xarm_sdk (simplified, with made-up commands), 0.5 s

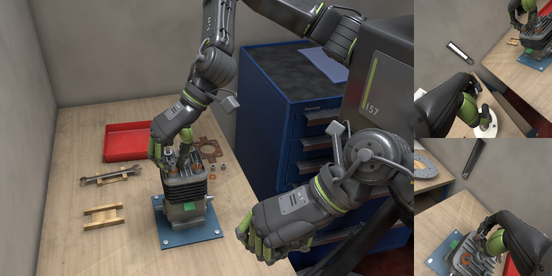R 500 -164 205, 0 -1 -100, 100 4 0, 16, tips 15 31 124, 24 62 125, 7 63 125, -10 40 64, -22 40 57. L 434 135 233, 1 0 -100, -92 39 0, 18, tips 17 -23 106, 17 -70 108, 6 -44 74, -10 -40 66, -21 -39 60. Base. Camera 666 440 706, -31 -76 -57, -93 38 0
right.set_servo_cartesian([500.5, -164.4, 204.6, 179.9, 0.7, 92.2])
right.set_gripper_position(145)
right.move_thumb(15.2, 31.0, 124.2)
right.move_index(24.2, 62.3, 125.4)
right.move_middle(6.6, 62.6, 124.9)
right.move_ring(-9.6, 40.1, 63.8)
right.move_little(-21.6, 39.7, 57.0)
left.set_servo_cartesian([434.5, 135.1, 233.0, -179.8, 0.3, -112.8])
left.set_gripper_position(162)
left.move_thumb(17.0, -23.5, 106.4)
left.move_index(17.3, -69.7, 107.5)
left.move_middle(6.5, -43.8, 74.1)
left.move_ring(-9.7, -40.4, 65.8)
left.move_little(-21.0, -39.3, 59.5)
base.move(0.0, 0.0, 0.0)

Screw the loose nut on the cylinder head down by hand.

right.set_servo_cartesian([502.6, -164.0, 204.7, 182.7, 0.0, 132.8])
right.set_gripper_position(142)
right.move_thumb(15.3, 31.0, 124.2)
right.move_index(24.2, 62.4, 125.3)
right.move_middle(6.6, 62.8, 124.8)
right.move_ring(-9.6, 40.1, 65.1)
right.move_little(-21.6, 39.7, 59.0)
left.set_servo_cartesian([434.8, 135.6, 232.8, -179.8, 0.4, -112.8])
left.set_gripper_position(164)
left.move_thumb(17.2, -22.9, 106.5)
left.move_index(17.3, -69.8, 107.5)
left.move_middle(6.5, -43.9, 73.6)
left.move_little(-20.7, -39.3, 59.7)
